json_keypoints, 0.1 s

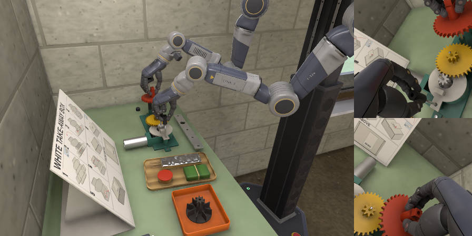R 476 -333 165, 0 0 -100, 99 -13 0, 12, tips 15 32 124, 23 58 125, 6 60 125, -10 43 56, -22 42 51. L 500 -151 137, 0 0 -100, -75 66 0, 8, tips 15 -35 124, 24 -59 125, 6 -58 125, -10 -42 56, -22 -42 51. Base. Camera 821 571 601, -39 -76 -51, -89 45 1
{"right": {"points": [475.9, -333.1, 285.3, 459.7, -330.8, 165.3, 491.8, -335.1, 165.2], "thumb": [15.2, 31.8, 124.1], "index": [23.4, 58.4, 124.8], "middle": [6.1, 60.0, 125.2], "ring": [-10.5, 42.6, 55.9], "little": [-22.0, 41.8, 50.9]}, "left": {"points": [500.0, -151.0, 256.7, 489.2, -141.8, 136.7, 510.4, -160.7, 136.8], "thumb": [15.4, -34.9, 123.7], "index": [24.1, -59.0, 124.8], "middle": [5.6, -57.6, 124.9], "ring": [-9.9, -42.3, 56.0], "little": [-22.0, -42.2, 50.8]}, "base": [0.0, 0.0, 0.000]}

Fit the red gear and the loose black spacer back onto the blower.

{"right": {"points": [476.1, -333.2, 285.6, 465.9, -331.6, 165.6, 485.7, -334.4, 165.6], "thumb": [16.1, 45.0, 120.0], "index": [22.5, 53.4, 123.1], "middle": [5.6, 52.8, 122.1], "ring": [-10.2, 42.5, 56.0], "little": [-21.5, 41.8, 50.8]}, "left": {"points": [498.4, -151.5, 255.3, 492.2, -144.3, 135.3, 507.1, -157.6, 135.4], "thumb": [16.1, -47.0, 119.8], "index": [22.8, -52.8, 122.8], "middle": [5.5, -51.6, 122.5], "ring": [-10.0, -41.8, 56.6], "little": [-21.7, -42.2, 50.7]}, "base": [-0.2, 0.1, 0.000]}
